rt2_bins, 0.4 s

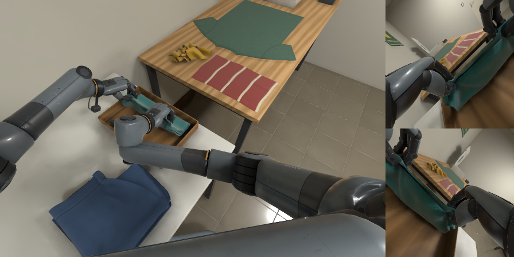R 566 31 910, 21 -24 -95, 78 -54 31, 0, tips 14 43 121, 24 58 124, 6 60 125, -13 53 121. L 707 160 911, 21 -25 -95, -48 81 -32, 0, tips 21 -42 122, 25 -60 126, 6 -57 125, -13 -51 121. Base. Head -9 56. Camera 120 -11 1499, 55 -9 -83, -16 -99 0

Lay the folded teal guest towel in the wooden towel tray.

0 118 139 115 123 125 128 255 128 128 128 128 128 128 128 128 128 128 128 128 118 139 115 124 122 128 254 128 128 128 128 128 128 128 128 128 128 128 128 128 128 128 128 128
